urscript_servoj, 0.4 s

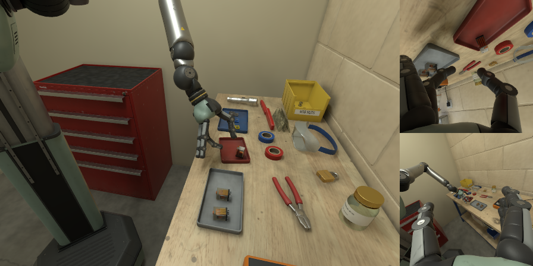R joints 62 37 -37 83 -69 45 147, 574 -52 456, -14 99 -7, 97 13 -19, 126, tips 0 -75 145, 23 74 147, 0 74 147, -23 74 147. L joints 39 103 -88 117 -2 -29 -7, 411 587 98, 60 26 -76, -5 96 28, 41, tips 0 30 145, 23 -100 131, 0 -29 147, -23 -101 130. Torso joints 893. Camera 800 240 463, -70 45 -55, 54 84 -1
servoj([1.0793, 0.6515, -0.6460, 1.4470, -1.2098, 0.7882, 2.5633]) # right
rq_move(0) # right
set_thumb([0.000, -0.075, 0.145]) # right
set_index([0.023, 0.074, 0.147]) # right
set_middle([0.000, 0.074, 0.147]) # right
set_ring([-0.023, 0.074, 0.147]) # right
servoj([0.6762, 1.8031, -1.5379, 2.0403, -0.0399, -0.4978, -0.1178]) # left
rq_move(171) # left
set_thumb([0.000, 0.030, 0.145]) # left
set_index([0.023, -0.100, 0.131]) # left
set_middle([0.000, -0.029, 0.147]) # left
set_ring([-0.023, -0.101, 0.130]) # left
set_torso([0.893])

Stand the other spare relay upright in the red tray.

servoj([1.0784, 0.6514, -0.6447, 1.4493, -1.2092, 0.7867, 2.5647]) # right
servoj([0.6445, 1.6863, -1.4078, 2.1288, -0.2221, -0.8296, -0.7552]) # left
rq_move(170) # left
set_thumb([0.000, 0.031, 0.145]) # left
set_index([0.023, -0.103, 0.128]) # left
set_ring([-0.023, -0.103, 0.128]) # left
